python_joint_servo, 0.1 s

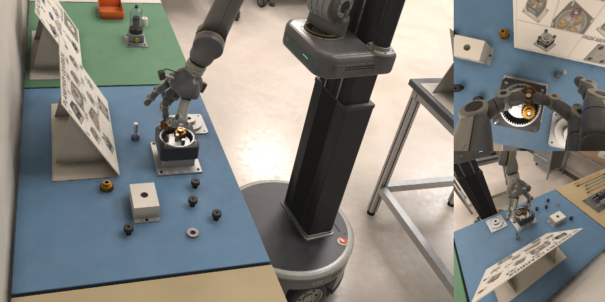R joints -16 38 -5 121 33 -4 69, 609 90 143, 41 0 -91, 4 -100 2, 13, tips 0 -20 159, 30 95 176, 0 16 160, -30 104 173. Torso joints 885. Base. Camera 1038 1364 1044, -37 -72 -59, -92 37 12
arm.servo_j([-0.282, 0.667, -0.089, 2.119, 0.581, -0.074, 1.197])
arm.gripper.move(0.013)
arm.move_thumb(0.000, -0.020, 0.159)
arm.move_index(0.030, 0.095, 0.176)
arm.move_middle(0.000, 0.016, 0.160)
arm.move_ring(-0.030, 0.104, 0.173)
torso.move(0.885)
base.move(0.000, 0.000, 0.000)

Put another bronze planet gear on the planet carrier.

arm.servo_j([-0.301, 0.705, -0.081, 2.102, 0.600, -0.102, 1.212])
arm.gripper.move(0.000)
arm.move_thumb(0.000, -0.010, 0.153)
arm.move_index(0.030, 0.096, 0.176)
arm.move_middle(0.000, 0.002, 0.152)
arm.move_ring(-0.030, 0.108, 0.170)
